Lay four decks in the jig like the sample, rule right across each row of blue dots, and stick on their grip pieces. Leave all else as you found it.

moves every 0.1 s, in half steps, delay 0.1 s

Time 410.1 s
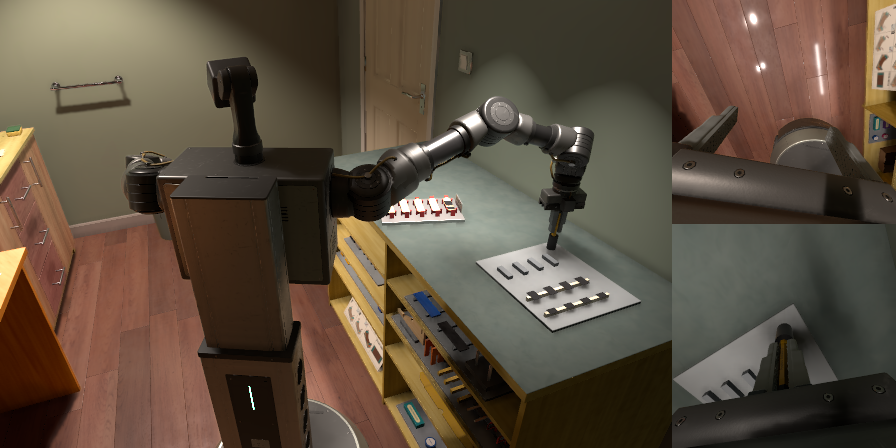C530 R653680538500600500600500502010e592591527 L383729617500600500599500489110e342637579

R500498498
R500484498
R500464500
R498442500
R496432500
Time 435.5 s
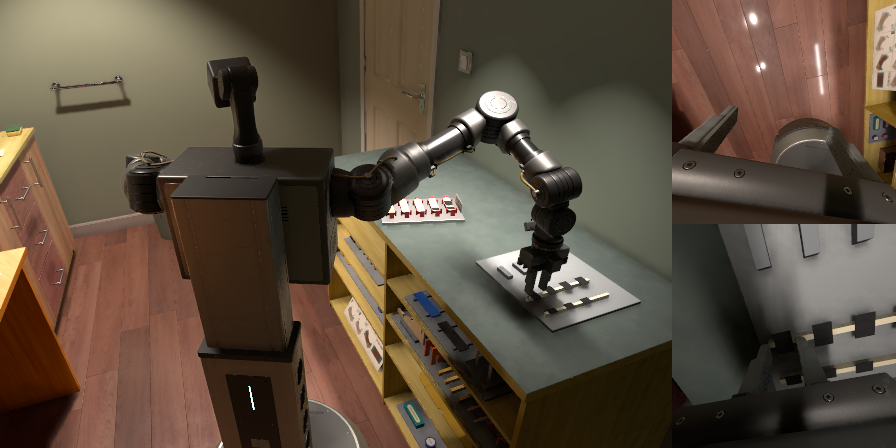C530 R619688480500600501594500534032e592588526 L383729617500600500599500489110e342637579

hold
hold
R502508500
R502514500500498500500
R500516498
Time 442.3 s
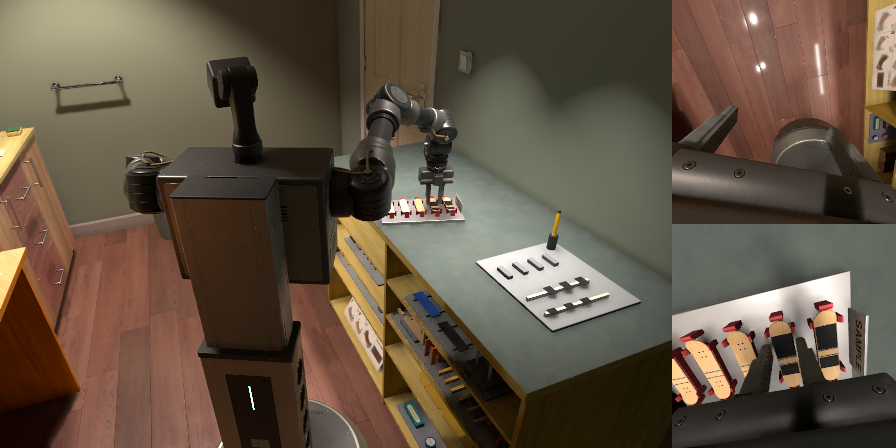C530 R577689606500600500600500502030e532592572 L383729617500600500599500489110e342637579

R500498500500500500478
hold
hold
hold
hold
hold
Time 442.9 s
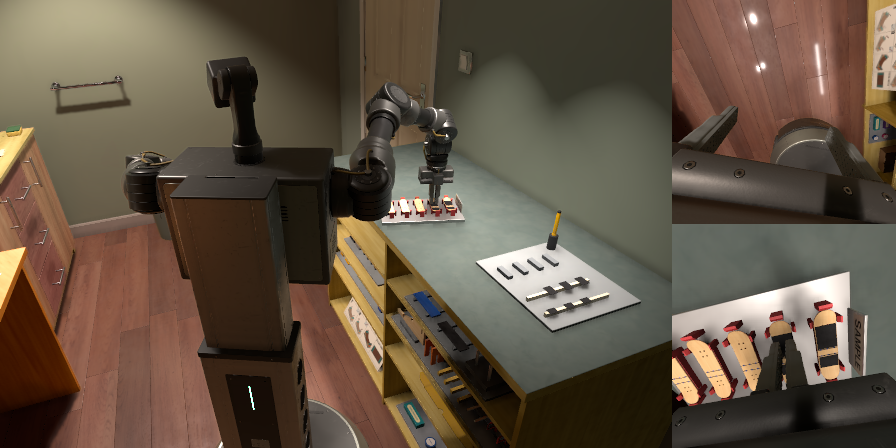C530 R577689606500600500600500502006e532591572 L383729617500600500599500489110e342637579

hold
R500504500
R500506500
R500510500
R500508500
R500508498
hold
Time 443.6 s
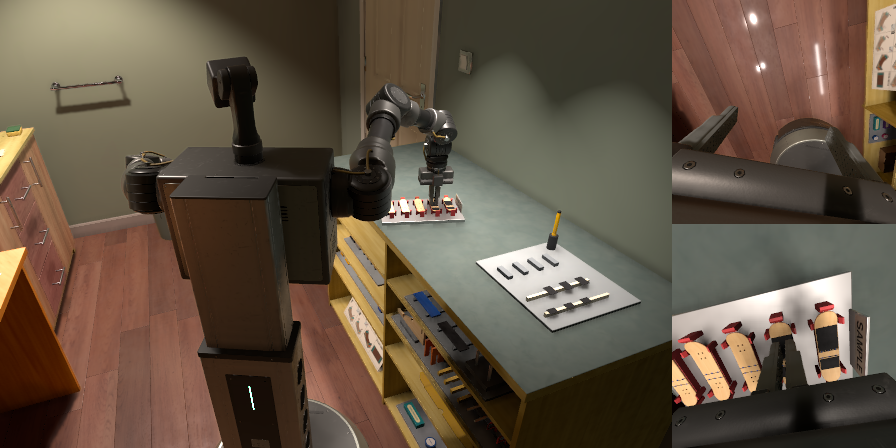C530 R577690606500600500600500502006e532592572 L383729617500600500599500489110e342637579

hold
R502492494
R505478486500500500526
R513464467500498500500
R518462447
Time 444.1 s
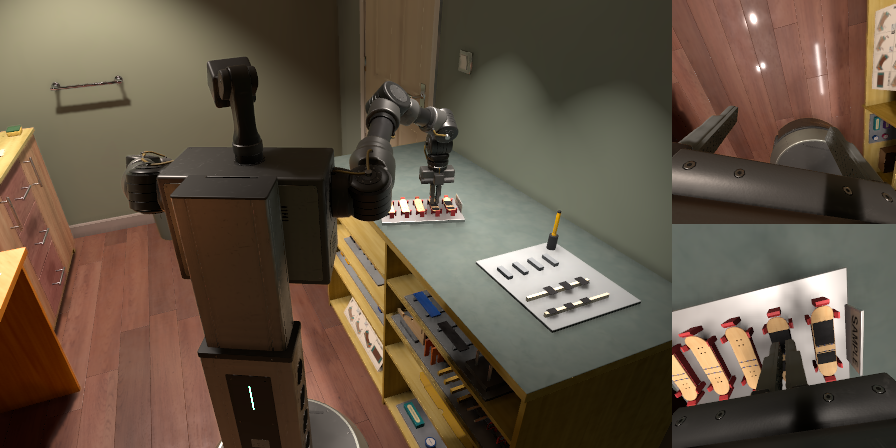C530 R578688604500600500600500502006e531591572 L383729617500600500599500489110e342638579

R525470421500496500500
R534480400500494500500
R539490386500494500500
R543496378500492500500e524486491
R543498376498492500500
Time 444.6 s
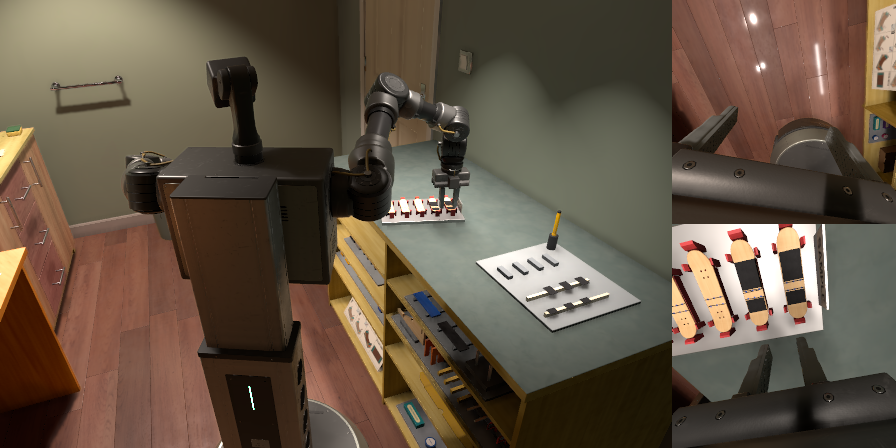C530 R585682581500600501600500507032e530584570 L383729617500600500599500489110e343637579

R542498374498492500500
R542498374498492500500
R543498376500490500500
R545498376500490500500e573498473
R543498376498490500500e579500466
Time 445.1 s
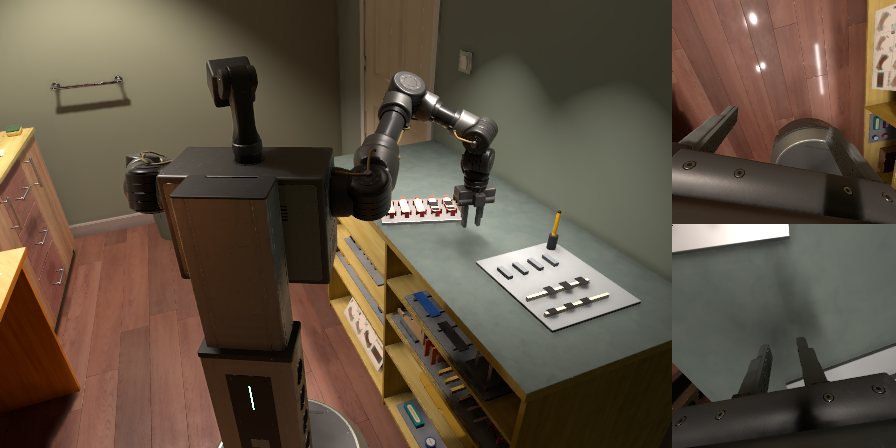C530 R597681547500600501599500515032e546583565 L383729617500600500599500489110e343637579

R542498374498490500500e582500460
R542498372498490500500e586502454
R543498376500490500500
R542498374500490500500
R542498374498492500500
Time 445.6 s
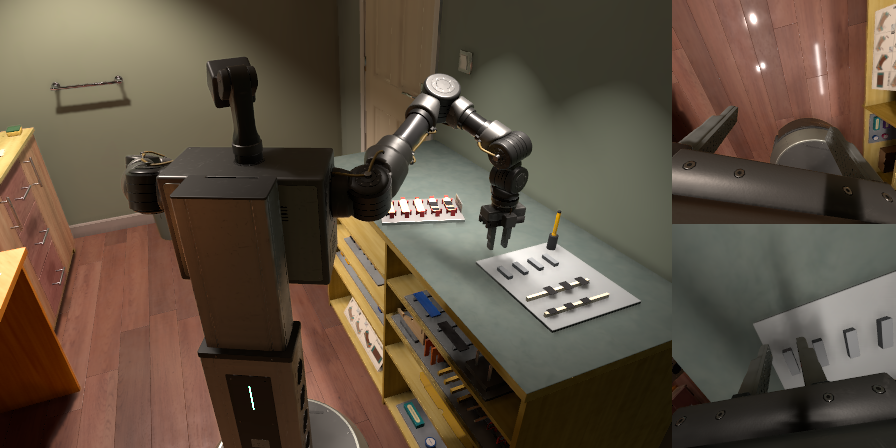C530 R607681518500600501597500523032e563583555 L383729617500600500599500489110e342637579

R542498374498492500500
R543498376500492500500
R543500376500492500500
R541504380500492500500
R537508388498494500500
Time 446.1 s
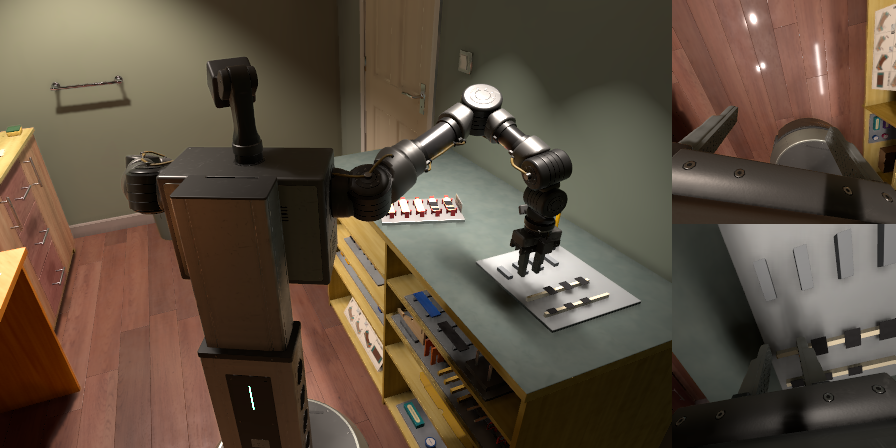C530 R617681486500600501595500530032e585586535 L383729617500600500599500489110e342637579

R532516405500494500500
R525524427500496498500
R516530451
R509528476
R504518492
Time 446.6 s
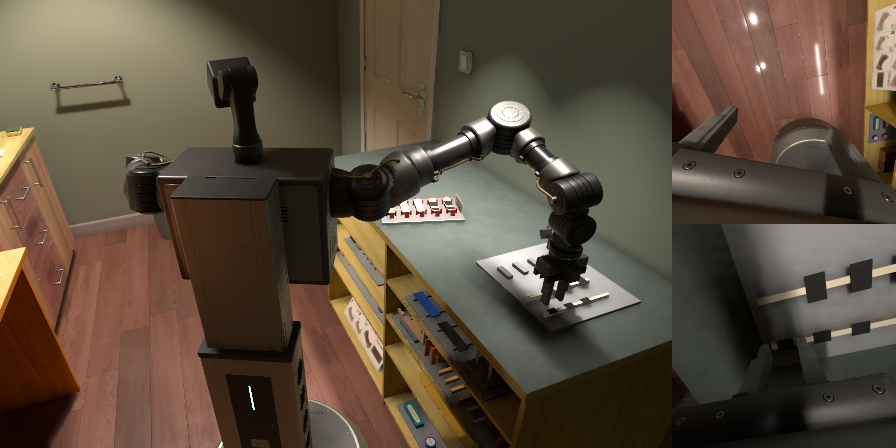C530 R624687466500600500594500534032e598592516 L383729617500600500599500489110e342637579

hold
hold
hold
R500508498500498500500
R500514498
R500518498
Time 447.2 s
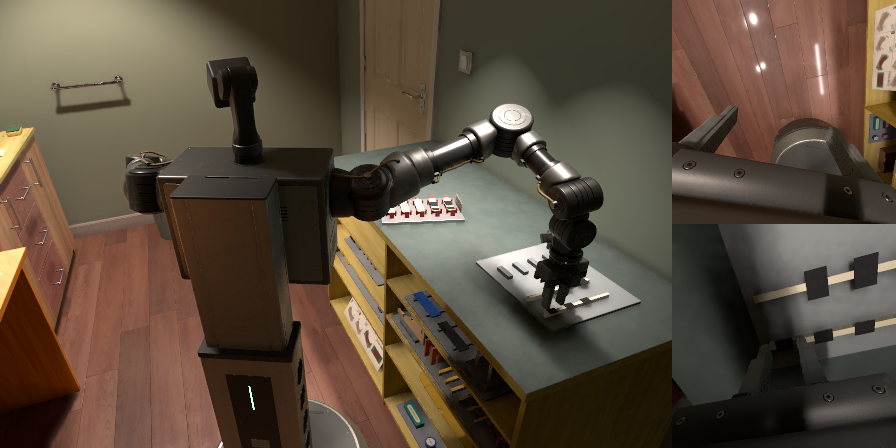C530 R624689466500600500594500534032e599594515 L383729617500600500599500489110e342637579

R500514500
R500510500
R500506500
R500506500
hold
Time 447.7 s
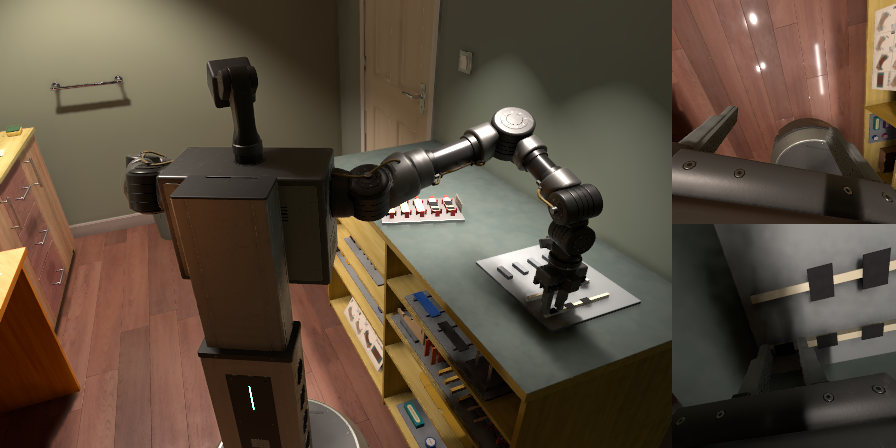C530 R624692466500600500594500534032e599595514 L383729617500600500599500489110e342637579

hold
R500502500500500500490
hold
hold
hold
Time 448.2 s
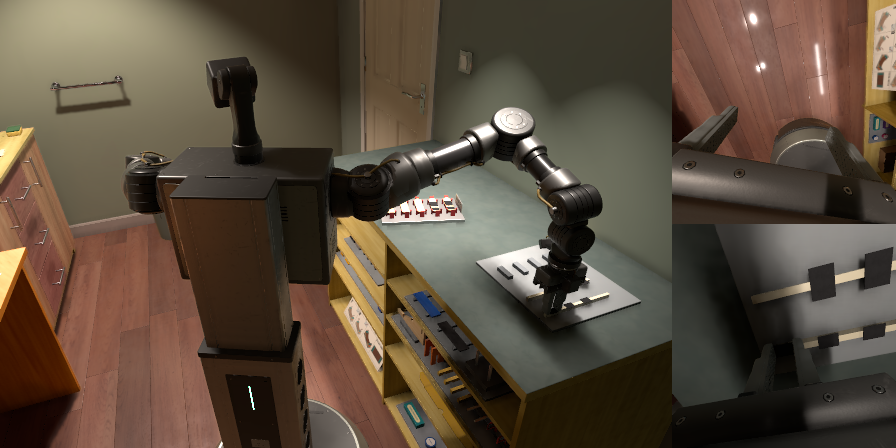C530 R624692466500600500594500534023e599595515 L383729617500600500599500489110e342637579

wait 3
R500496502
R498480506e494482504
R496466510
R487458525
R480458541500502500500
R471464563500504500500
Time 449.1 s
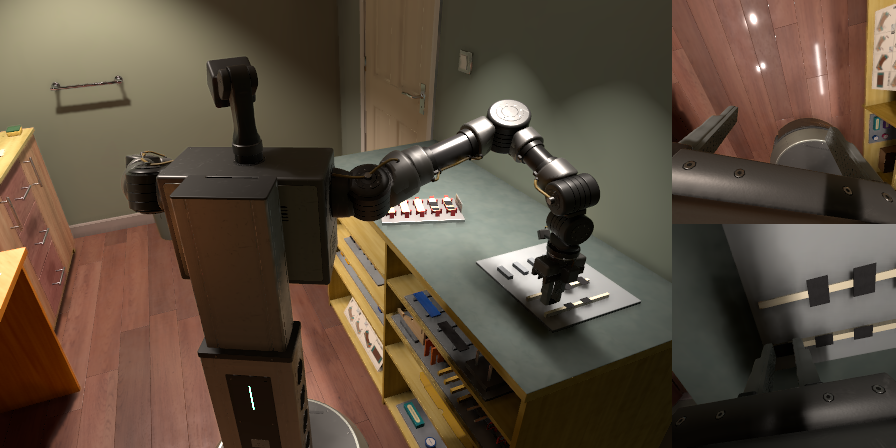C530 R622684471500600500594500534023e596589520 L383729617500600500599500489110e343637579

R464474582500506500500
R454484598500506502500 L500500500
R449492610500506502500
R445496619500508500500
R443498621500510500500
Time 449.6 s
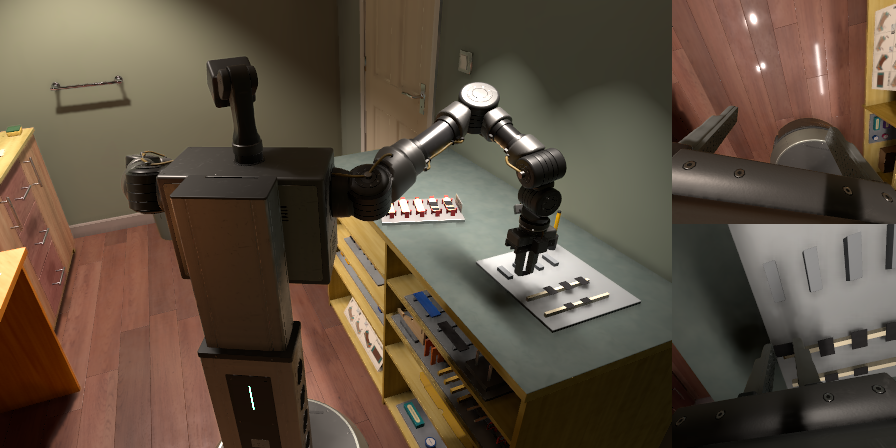C530 R611680496500600500596500529023e580584542 L383729617500600500599500489110e342637579

R443496623500510500500
R443496623500510502500
R445496623500508502500
R443498623500510500500e392488557
R443498621502510500500e394490549
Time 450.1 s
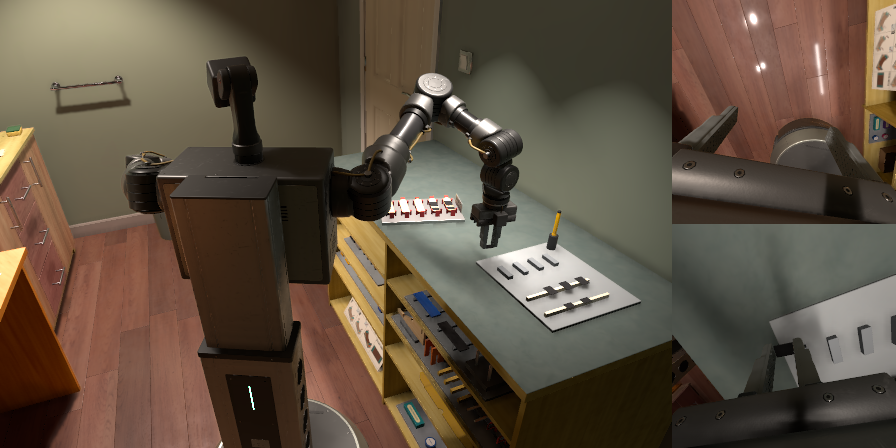C530 R598679524500600499598500521023e559583558 L383729617500600500599500489110e342637579

R443498623502510500500e398494541
R445498623500510500500
R445498621500510500500
R445498621502510500500
R443496621502510500500
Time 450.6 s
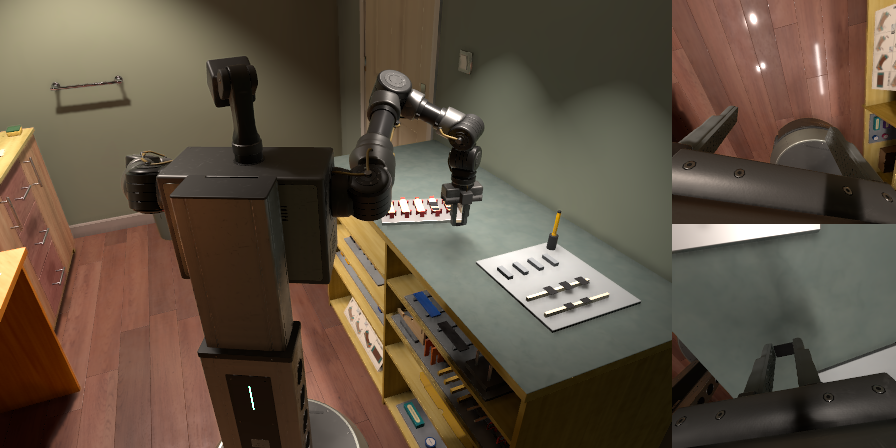C530 R582679558500600500599500511023e528582570 L383729617500600500599500489110e343637579

R443496621502508500500
R445498621500508500500e450496502
R449504614500508502500e464500502
R453508606502508500500
R460520588502506500500
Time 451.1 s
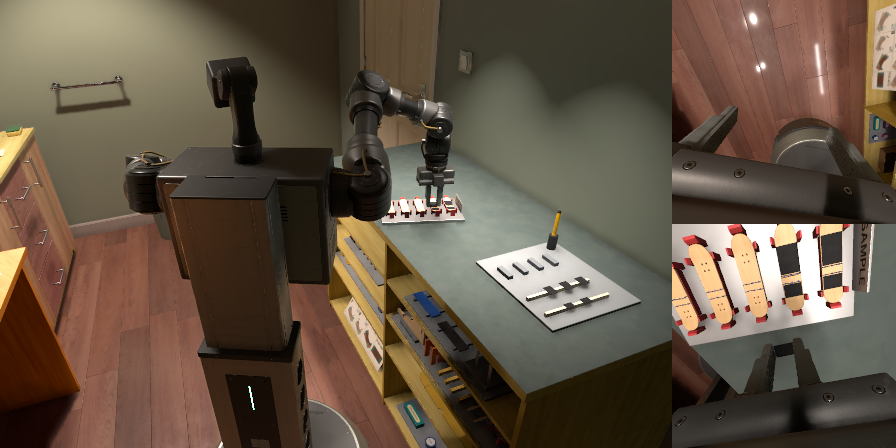C530 R570679585500600499600500505023e517582571 L383729617500600500599500489110e342637579

R469530567
R482534543
R491534522502502500500
R498522508
hold
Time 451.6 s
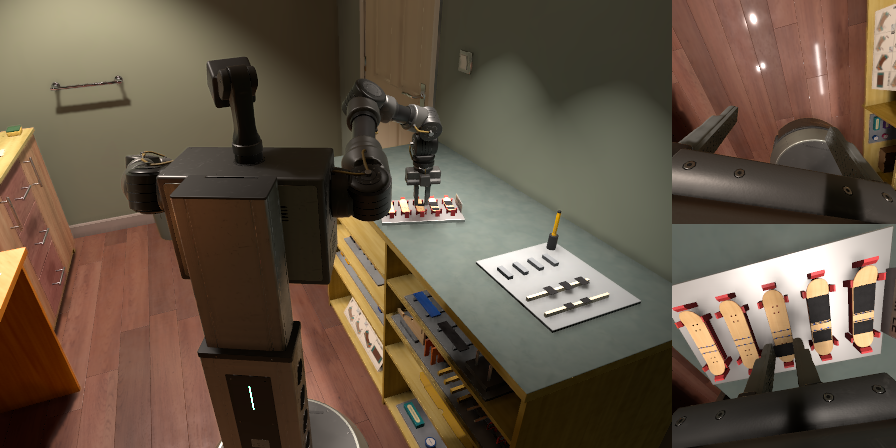C530 R564687598500600500600500502023e514589573 L383729617500600500599500489110e342637579

hold
hold
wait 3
R500506498
R500512498
R500514498
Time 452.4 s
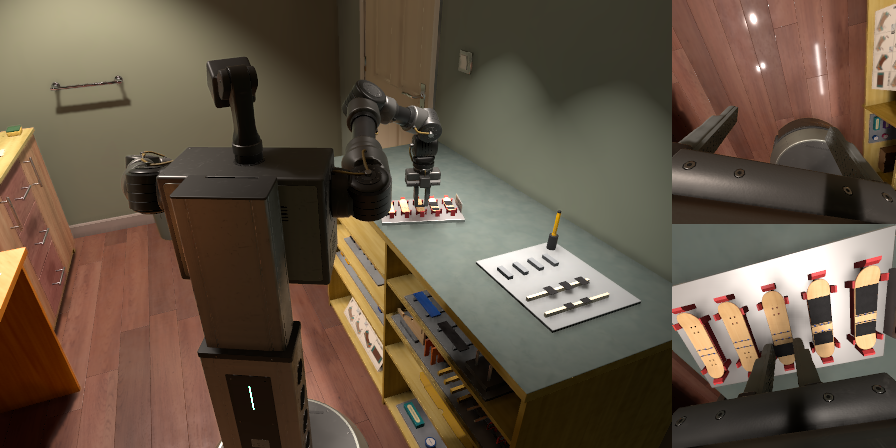C530 R564688598500600500600500502023e515590573 L383729617500600500599500489110e342637579

R500512498
R500508498
R500506500
R500504500
R500504500500500500507
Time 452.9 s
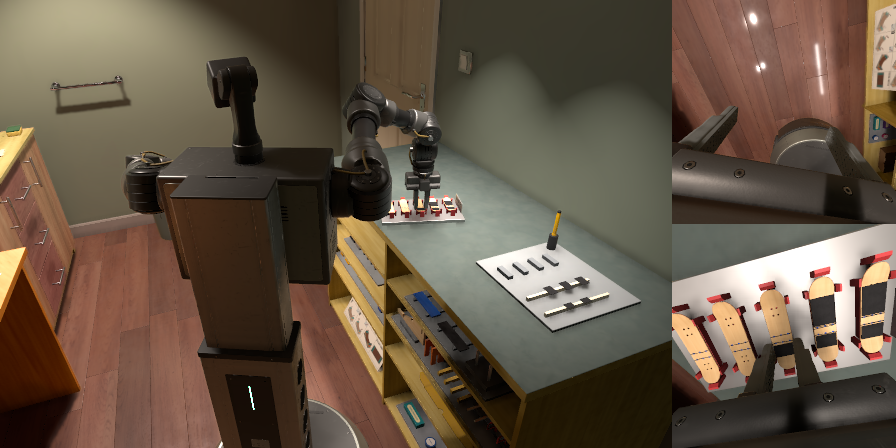C530 R564690598500600500600500502023e515591574 L383729617500600500599500489110e342637579

hold
hold
hold
hold
R500494498
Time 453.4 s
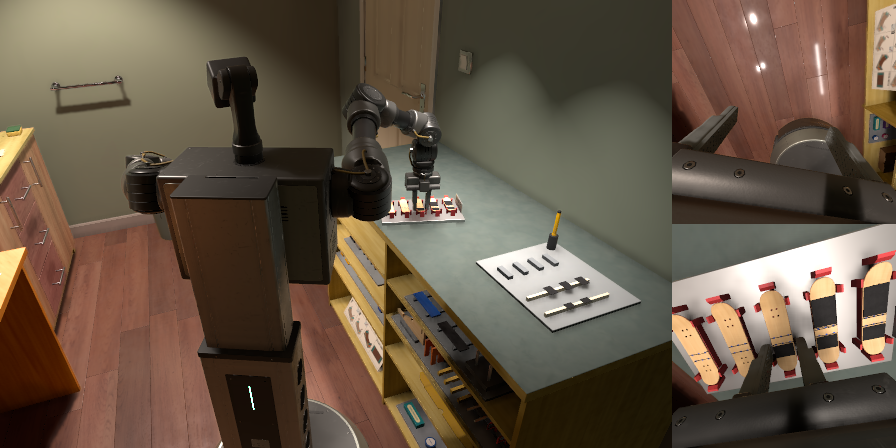C530 R564691598500600500600500502030e515592574 L383729617500600500599500489110e342637579

R500492498
R500492500
R500496500
hold
R500498500500500500477
hold
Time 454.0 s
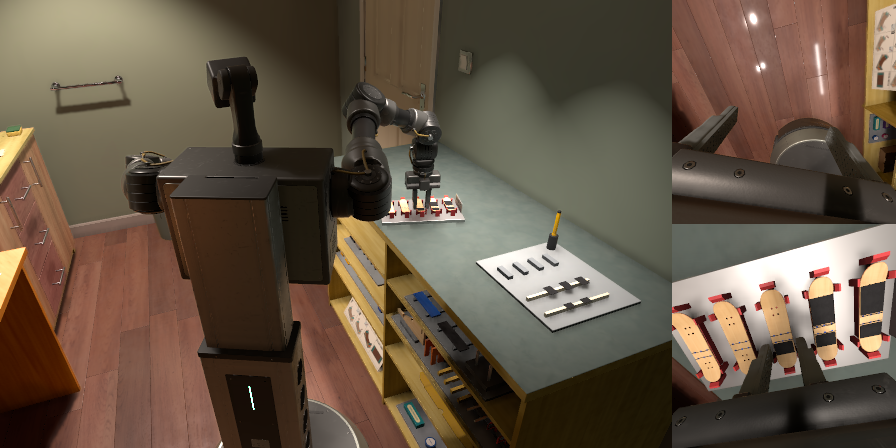C530 R564689598500600500600500502030e515591573 L383729617500600500599500489110e342637579

hold
hold
hold
R500504500
R500506500
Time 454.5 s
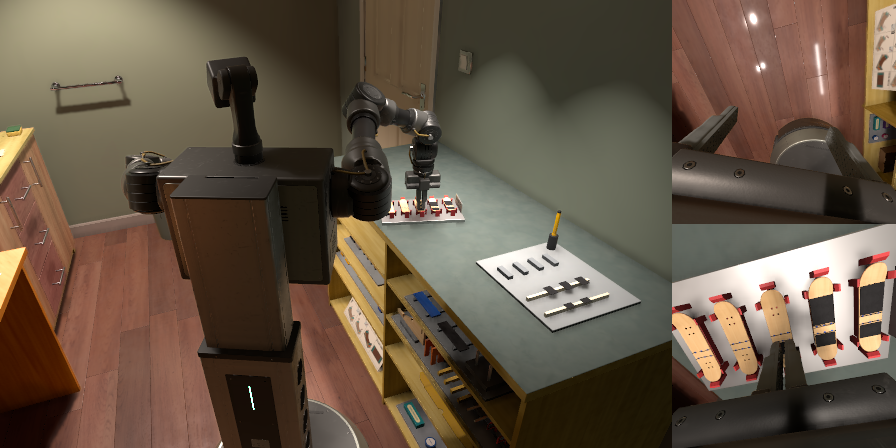C530 R564689598500600500600500502005e515591574 L383729617500600500599500489110e342637579

R500508500
R500508500
hold
hold
R504490494
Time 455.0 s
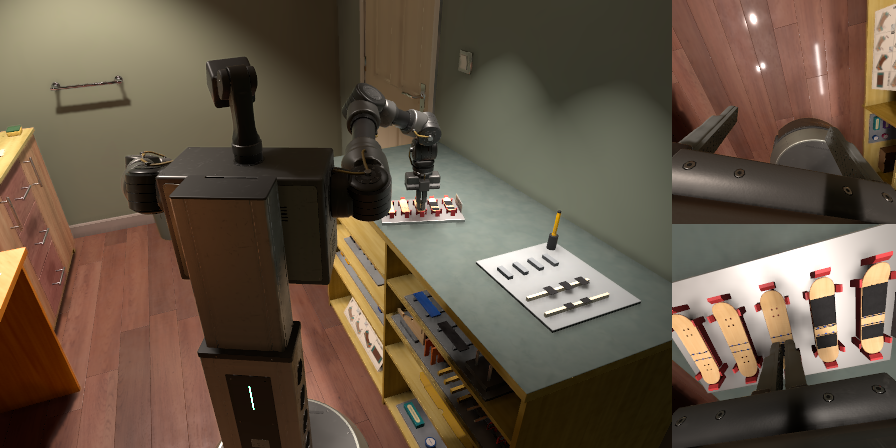C530 R564690598500600501600500502005e515592574 L383729617500600500599500489110e342637579

R507476488498500500527
R517466471
R526464453500498502500
R541470430500496500500e524472491
R552480414500494500500
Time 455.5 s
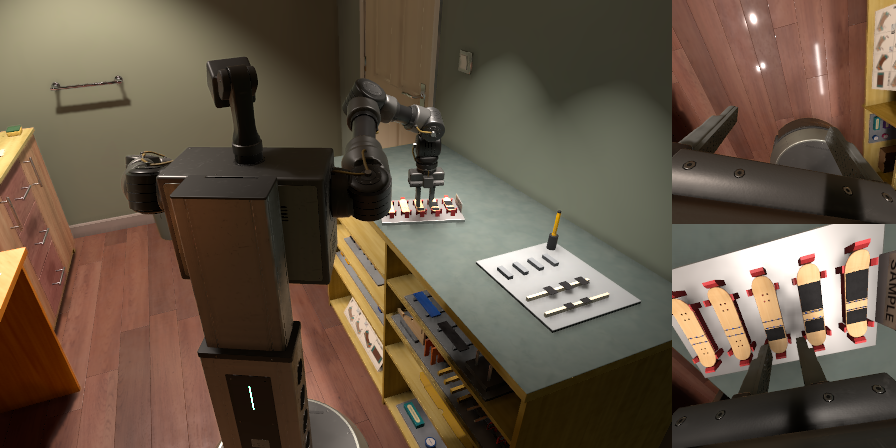C530 R567684592500600500600500503032e515588573 L383729617500600500599500489110e342637579

R562490399500492500500
R565496393500492500500
R567498389500490500500
R567498389498490500500
R567498387498490500500
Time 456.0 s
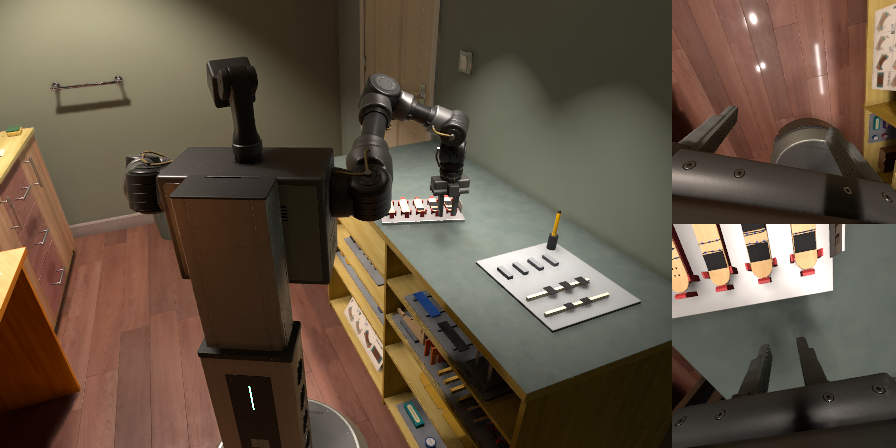C530 R582682568500600501600500509032e527585571 L383729617500600500599500489110e342637579

R565498389500490500500e589498474
R567498389500490500500e595496468
R565498389500488500500e596500462
R565498389498488500500e596502456
R565498389498490500500e596506450
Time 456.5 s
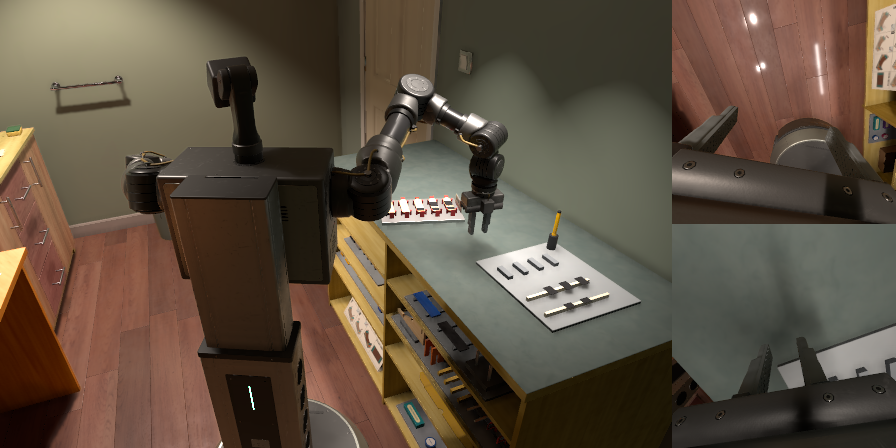C530 R599681539500600501598500519032e550585564 L383729617500600500599500489110e342637579

R567498389500490500500
R567498387500490500500
R565498389500490500500
R565498391500490498500
R563502395500492498500
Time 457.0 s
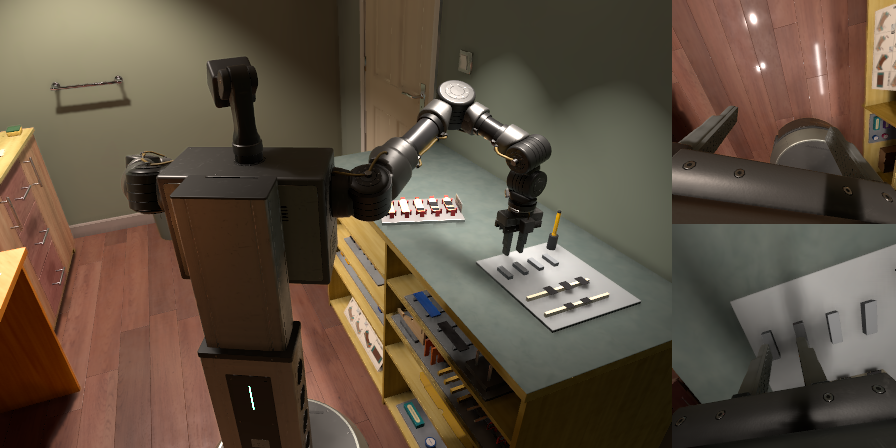C530 R617681508499600500596500528032e579587544 L383729617500600500599500489110e342637579

R560508401500494500500
R550516416498494500500
R537524436
R524528461500498498500
R513528479
